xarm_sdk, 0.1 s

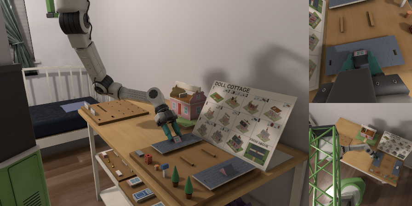R 404 -448 855, -38 -61 -70, -85 53 0, 39. Base. Camera -511 -815 1314, 85 43 -29, 44 -90 -3
arm.set_servo_cartesian([404.2, -447.6, 855.0, 179.9, -45.9, -122.0])
arm.set_gripper_position(353)
base.move(0.0, 0.0, 0.0)

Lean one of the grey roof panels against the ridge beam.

arm.set_servo_cartesian([404.3, -447.6, 862.8, 179.9, -45.8, -121.9])
arm.set_gripper_position(263)
